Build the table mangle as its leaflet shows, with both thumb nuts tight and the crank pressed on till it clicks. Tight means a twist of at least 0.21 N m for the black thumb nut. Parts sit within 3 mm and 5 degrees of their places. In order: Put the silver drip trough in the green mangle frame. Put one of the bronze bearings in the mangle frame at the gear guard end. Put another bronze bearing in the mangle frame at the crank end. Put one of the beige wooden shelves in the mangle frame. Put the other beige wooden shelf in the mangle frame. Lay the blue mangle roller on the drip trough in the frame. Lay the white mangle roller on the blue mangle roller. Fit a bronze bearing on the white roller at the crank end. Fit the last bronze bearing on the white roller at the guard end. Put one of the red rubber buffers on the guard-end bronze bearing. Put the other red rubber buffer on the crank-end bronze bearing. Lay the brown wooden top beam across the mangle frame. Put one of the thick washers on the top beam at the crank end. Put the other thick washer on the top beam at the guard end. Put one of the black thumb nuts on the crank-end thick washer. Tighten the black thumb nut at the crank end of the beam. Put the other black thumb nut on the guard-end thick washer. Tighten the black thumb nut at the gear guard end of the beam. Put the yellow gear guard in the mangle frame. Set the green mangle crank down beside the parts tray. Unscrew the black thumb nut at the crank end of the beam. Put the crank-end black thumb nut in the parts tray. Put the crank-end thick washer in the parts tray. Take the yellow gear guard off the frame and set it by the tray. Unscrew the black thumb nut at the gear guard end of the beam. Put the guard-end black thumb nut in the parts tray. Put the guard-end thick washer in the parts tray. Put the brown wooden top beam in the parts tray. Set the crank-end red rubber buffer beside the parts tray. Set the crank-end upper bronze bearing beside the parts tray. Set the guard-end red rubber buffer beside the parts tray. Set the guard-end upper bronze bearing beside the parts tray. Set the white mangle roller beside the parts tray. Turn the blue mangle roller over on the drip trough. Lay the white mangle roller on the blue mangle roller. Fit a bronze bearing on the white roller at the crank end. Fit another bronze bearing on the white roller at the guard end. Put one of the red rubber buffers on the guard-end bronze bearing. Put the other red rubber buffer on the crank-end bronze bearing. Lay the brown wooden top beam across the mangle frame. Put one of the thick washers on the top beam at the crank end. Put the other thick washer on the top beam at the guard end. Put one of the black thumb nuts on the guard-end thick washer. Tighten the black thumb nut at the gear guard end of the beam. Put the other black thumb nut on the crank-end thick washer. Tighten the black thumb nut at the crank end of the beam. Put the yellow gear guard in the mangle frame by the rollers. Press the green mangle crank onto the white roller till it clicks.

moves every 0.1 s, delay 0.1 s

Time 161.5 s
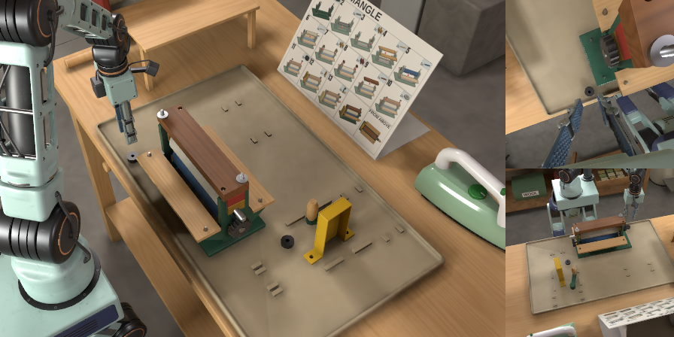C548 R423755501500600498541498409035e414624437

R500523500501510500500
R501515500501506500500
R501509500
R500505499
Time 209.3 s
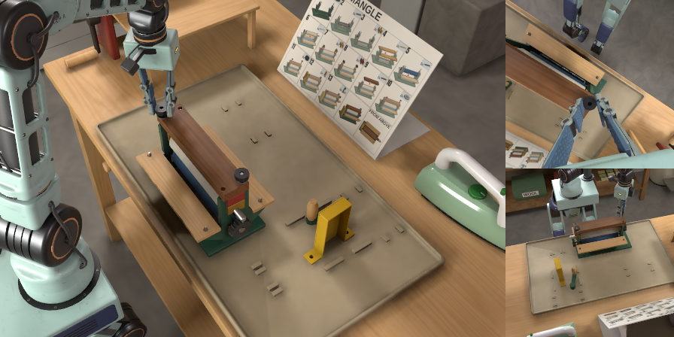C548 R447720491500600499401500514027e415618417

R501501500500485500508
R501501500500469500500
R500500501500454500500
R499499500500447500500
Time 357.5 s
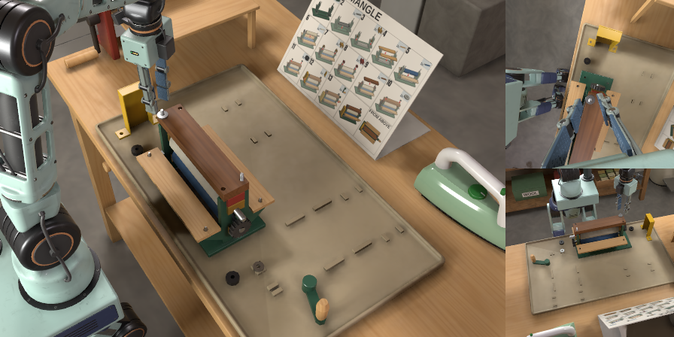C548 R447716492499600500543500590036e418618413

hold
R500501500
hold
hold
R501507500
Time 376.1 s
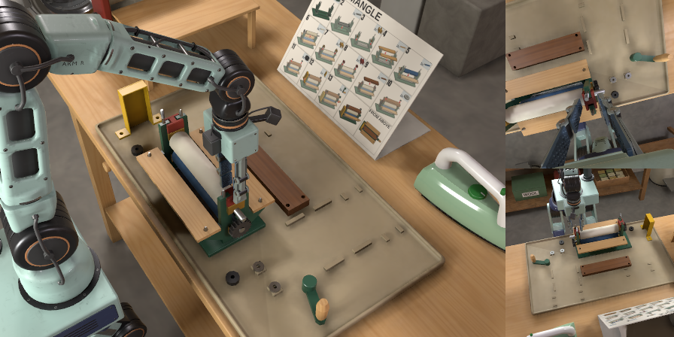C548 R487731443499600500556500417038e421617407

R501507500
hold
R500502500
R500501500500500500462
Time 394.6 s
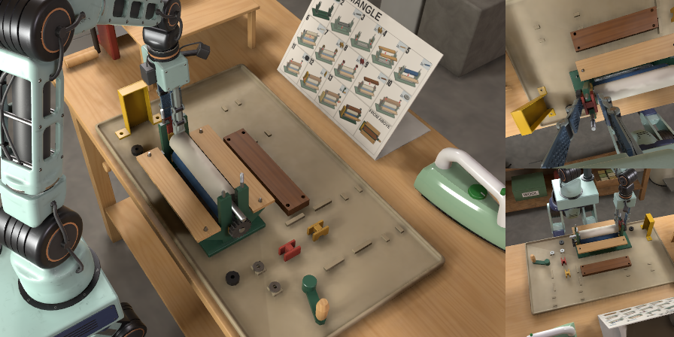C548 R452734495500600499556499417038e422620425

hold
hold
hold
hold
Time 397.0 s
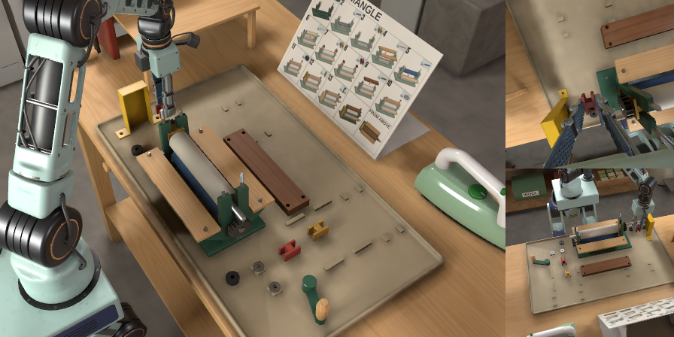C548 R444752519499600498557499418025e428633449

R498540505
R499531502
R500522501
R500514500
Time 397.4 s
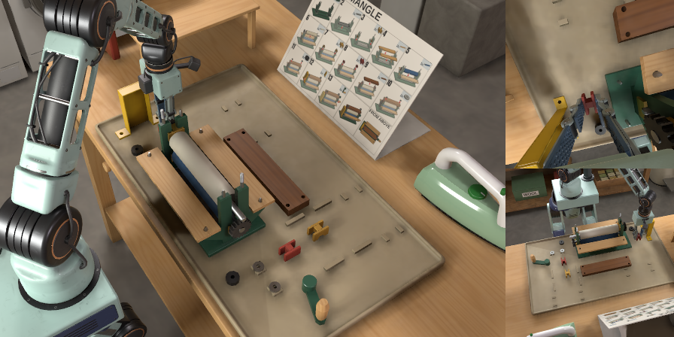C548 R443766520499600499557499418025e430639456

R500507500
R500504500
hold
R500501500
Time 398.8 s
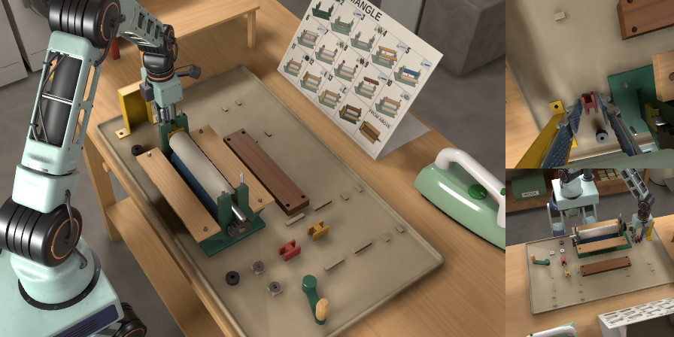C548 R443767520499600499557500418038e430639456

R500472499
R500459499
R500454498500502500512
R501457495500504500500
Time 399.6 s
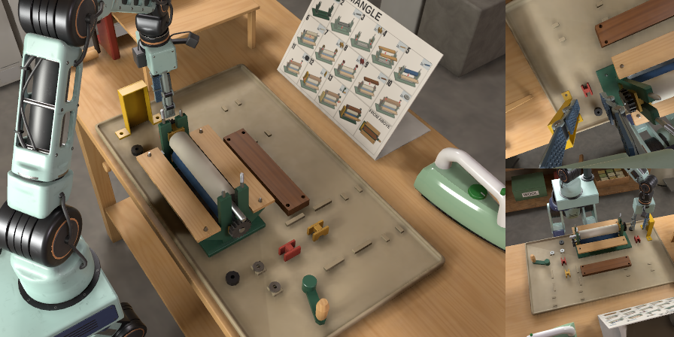C548 R444740517499600500535500406050e424629443

R502489495500519500500
R501489495500518500500
R501490495500518500500
R501489494500519500500
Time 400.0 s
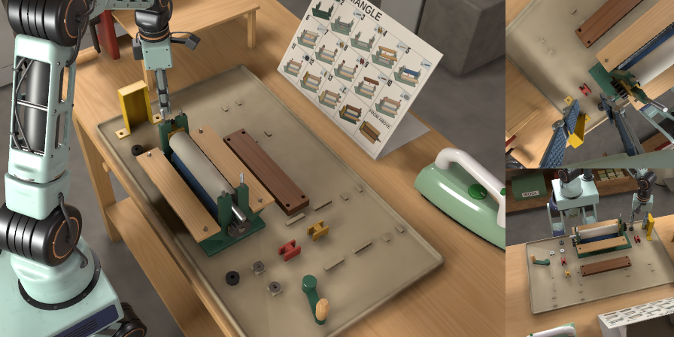C548 R444736515500600500508500400050e422626440

R502490494500519500500
R502490494500518500500
R502490493500519500500
R501490493499519500500
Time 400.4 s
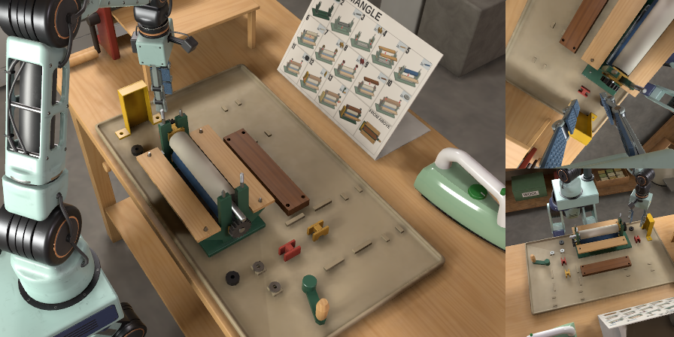C548 R445731512500600500480500402050e420625437

R502490493499518500500
R502490493500519500500
R502491491500519500500
R503492491500519500500
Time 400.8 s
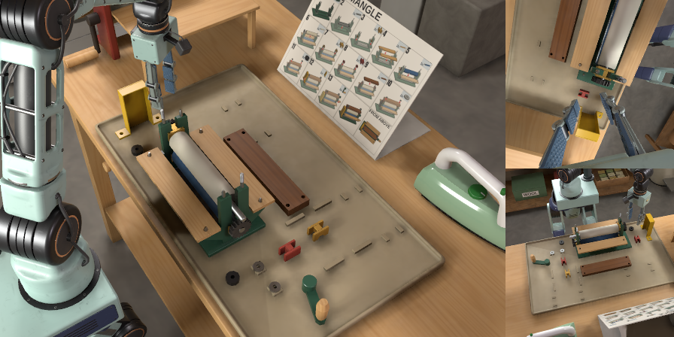C548 R446727509500600500453500412050e418623433

R503492491500518500500
R502492491500518500500
R502492491500518500500
R502493491499518500500
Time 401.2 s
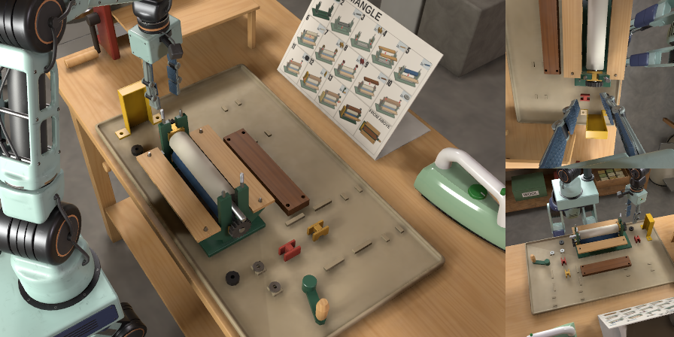C548 R447724505500600500430500428050e417621429

R503496489499517500500
R504499487500515500500
R504505487500511500500
R503514490
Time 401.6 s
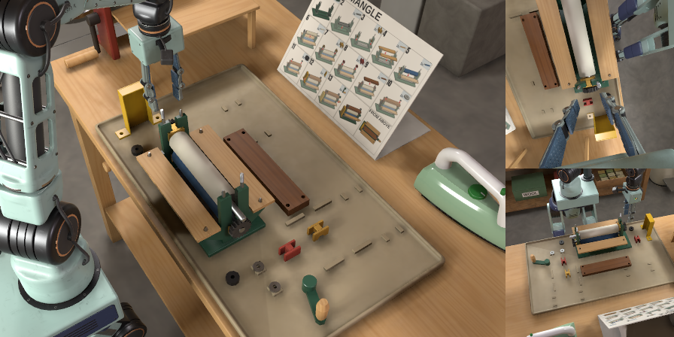C548 R449724500500600500418500443050e416620426

R502517495
R501513498
R500507499
R499504499
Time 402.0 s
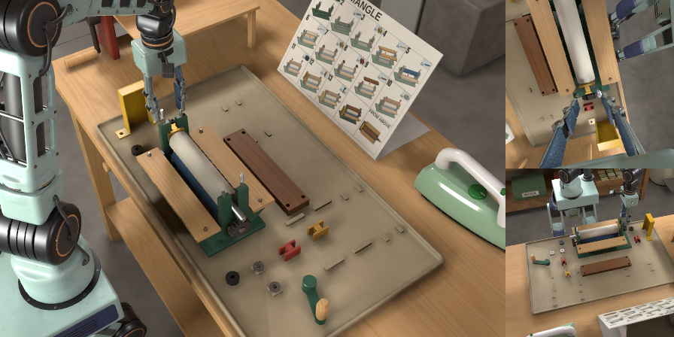C548 R449729499500600499418499443050e417620427

hold
hold
hold
R500507501
R500513501
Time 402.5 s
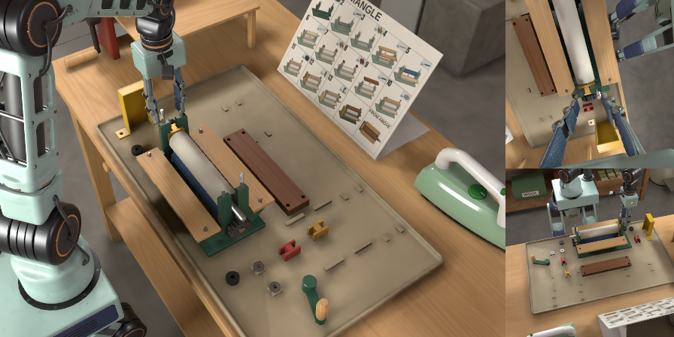C548 R449730499500600499418500443050e417621427

R500516501
R500513500
R500509499501500501500
R500505500
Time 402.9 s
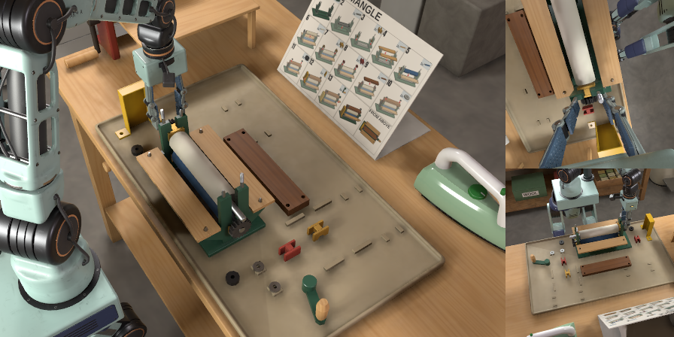C548 R449736499499600500418499443050e418621430

R500503500500500500500
R500502500
hold
hold
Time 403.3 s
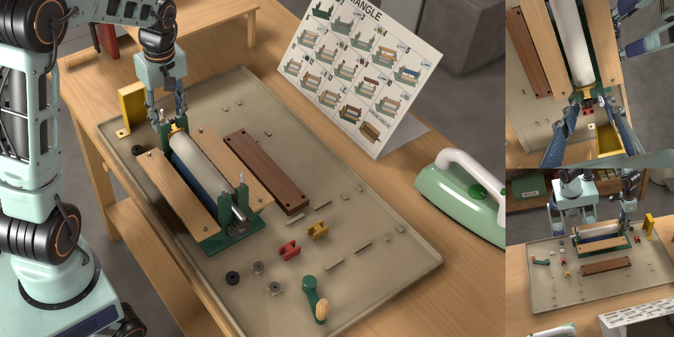C548 R449737499499600500418499443050e418622430

R500500500500500500460
R500500500500500500460
R500500500500500500460
R500500500500500500460
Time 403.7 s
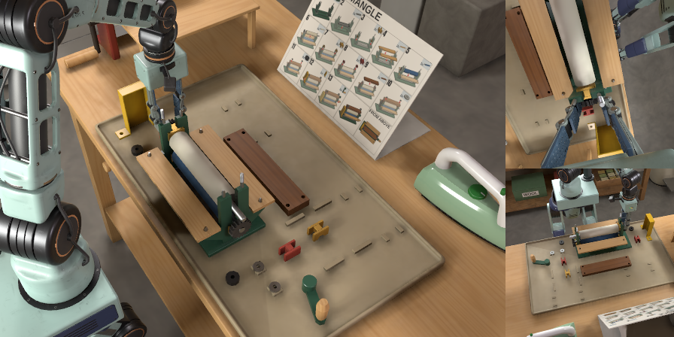C548 R449737499499600500418499443040e418622430

hold
hold
R500498500
R500495500
R500491500
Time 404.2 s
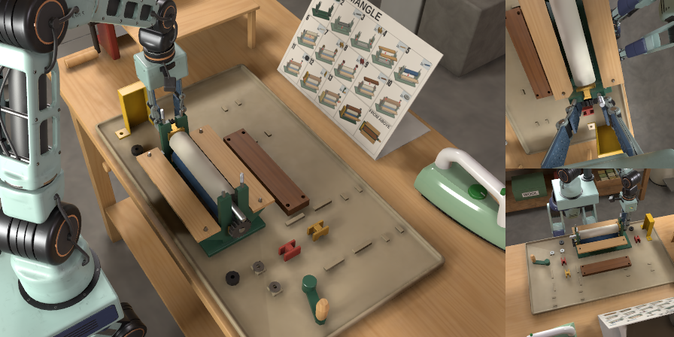C548 R449737499499600500418499443039e418622430

R500487500
R500488500
R500489500
R500492500
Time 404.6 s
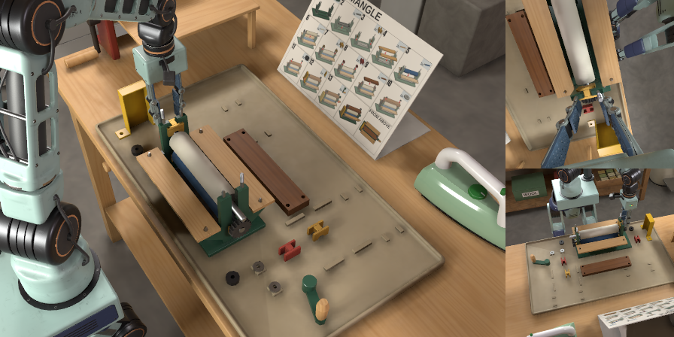C548 R449732499499600500418499443039e417621428

R500495500
R500497500
hold
hold
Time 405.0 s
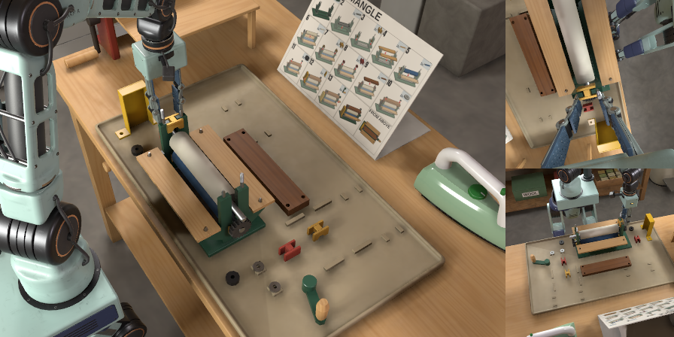C548 R449730499499600500418499443039e417621427

hold
R500503500
R500506500
R500508500
R500508499
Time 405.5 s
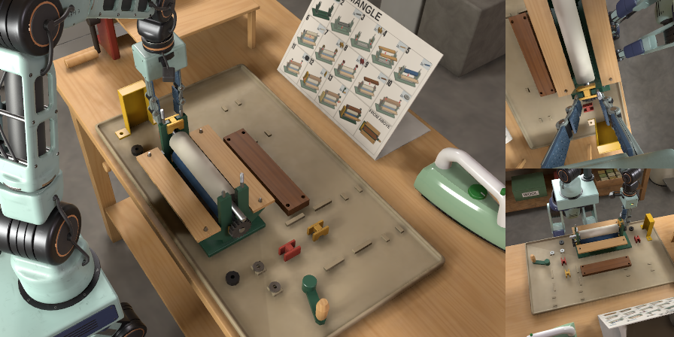C548 R449732499499600500418499443039e417621428

R500509499
R499509500
R499507500
R499505500
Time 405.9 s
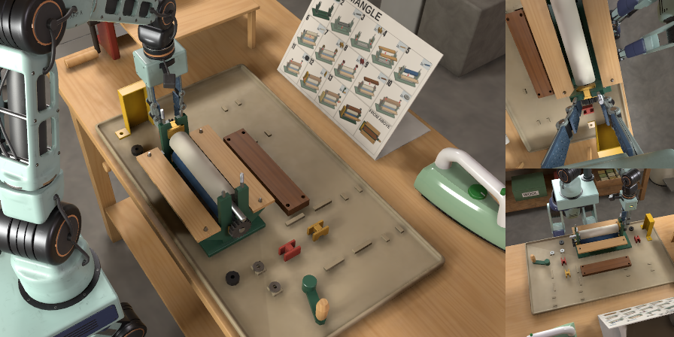C548 R449736499499600500418499443039e418621430

hold
R500502499500500500514
R500501499500500500508
hold
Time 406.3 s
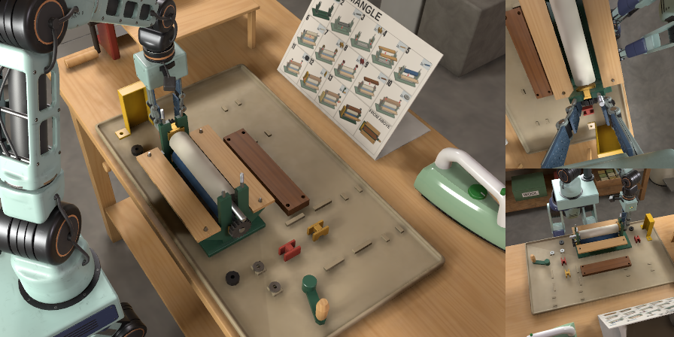C548 R449737499499600500418500443044e418622430

hold
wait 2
R500501499
hold
hold
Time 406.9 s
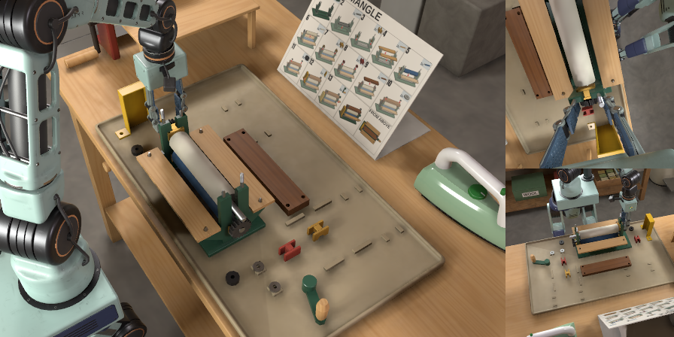C548 R449737499499600500418499443047e418622430

R501499500500500500460
R500500500500500500460
R500500500500501500460
R500500500500500500490
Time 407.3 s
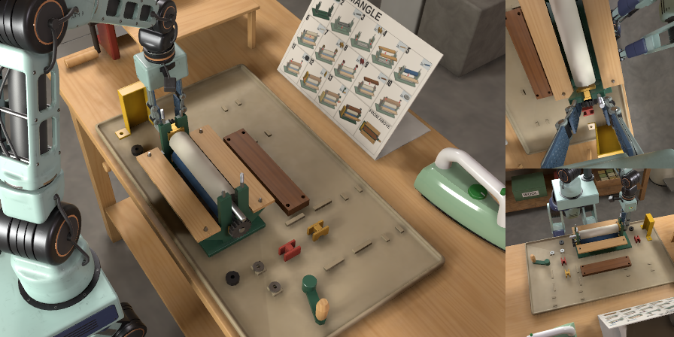C548 R449737499500600500417500444039e418622430

R499500500500500500490
R500500500500500500490
hold
R500497500
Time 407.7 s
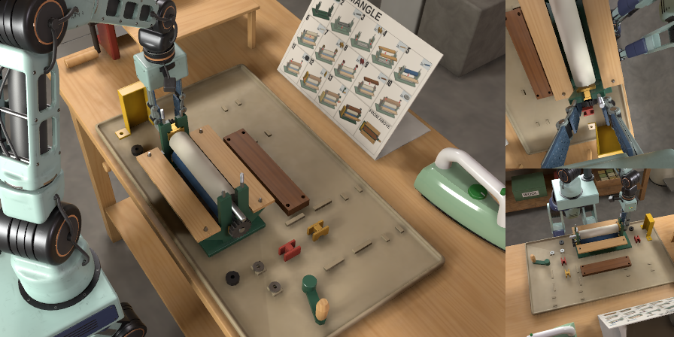C548 R449737499500600500418500443039e418622430

R499494500
R499490500
R499487500
R500487500
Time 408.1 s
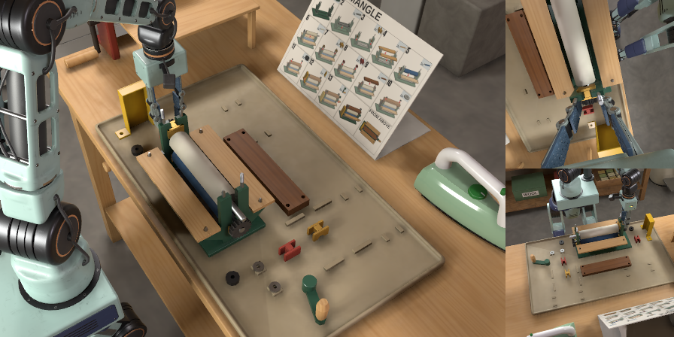C548 R449733499500600500418500443039e417621428

R500490500
R500494500
R499496500
hold
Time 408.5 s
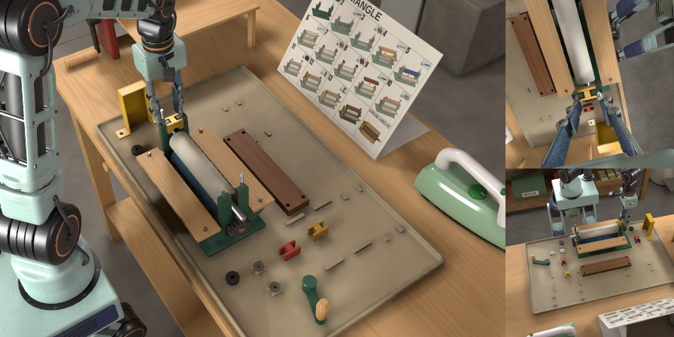C548 R449730499500600500418500443039e417620427

hold
hold
R500495500
R500491500
R500487500
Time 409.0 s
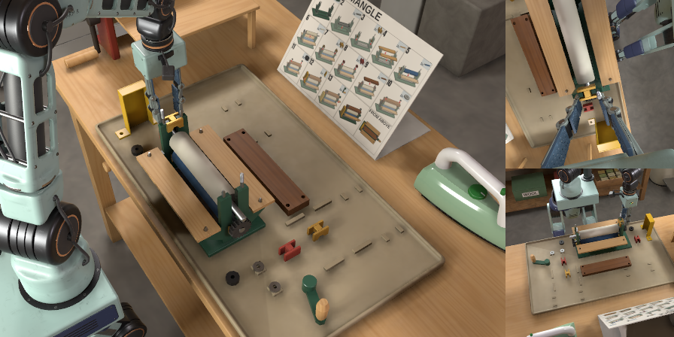C548 R449728499500600500418499443039e417620426

R499485500
R499480499
R500477501
R502476508
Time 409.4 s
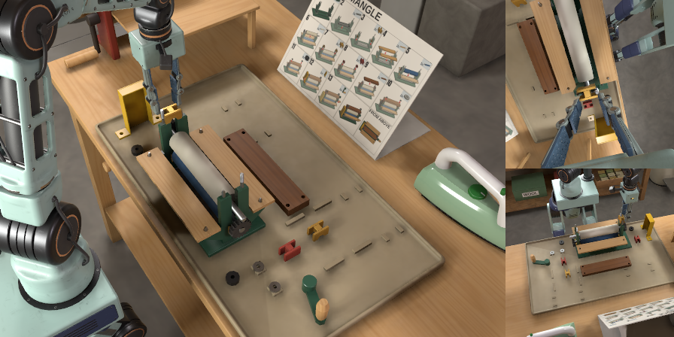C548 R449720499500600500418500443039e416619423

R504480516
R506495525499500500500
R508510532
R509517536
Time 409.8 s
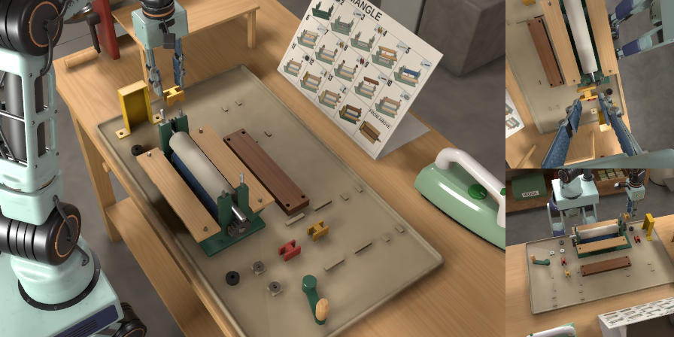C548 R452718511499600499418499443039e418622432

R509517536
R508517534
R508518534
R508521533
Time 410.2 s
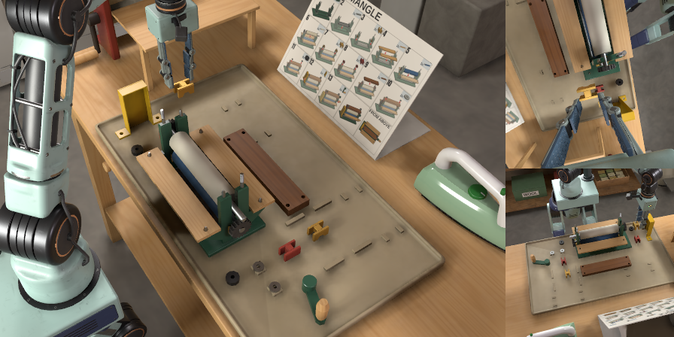C548 R455725524499600498418498443039e422630447

R507525531
R506529525
R505532520
R503536513
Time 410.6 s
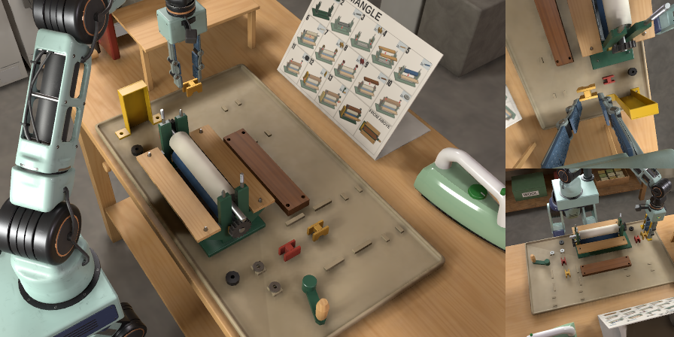C548 R458740536499600499418499443039e426640458

R502538508
R501539504
R501537502
R500531500
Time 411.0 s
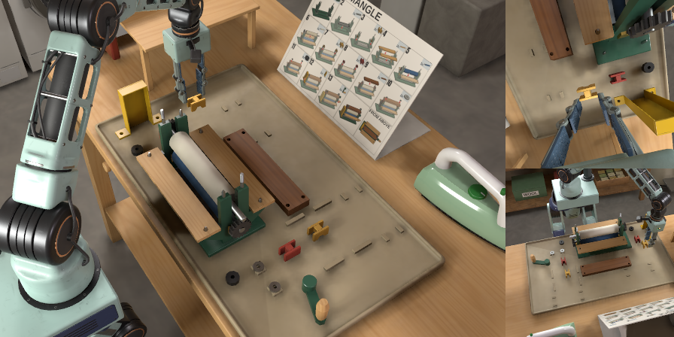C548 R458755537499600499418499443039e428646465

R500523499
R500515500
R500509500
R500504500
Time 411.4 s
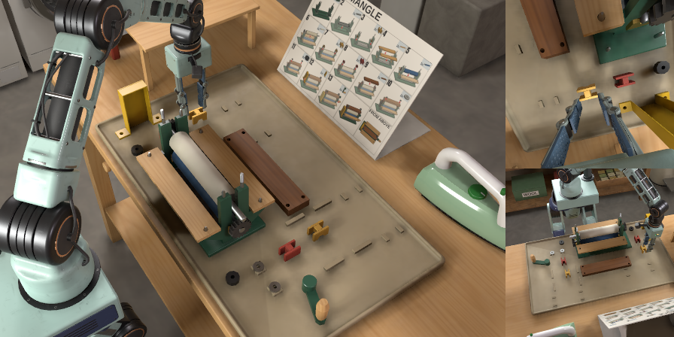C548 R458762537499600499418499443039e429649467

R500502499
hold
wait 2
R500500500
R500502500
